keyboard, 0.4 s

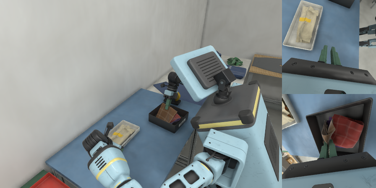R 172 717 1049, -22 93 -30, 55 37 75, 4. L -109 680 646, 35 77 54, 84 0 -54, 13. Base. Camera 821, 0 50 86, 100 1 0

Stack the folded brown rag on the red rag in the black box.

R> d9 f20 w11 k3 j2 x1
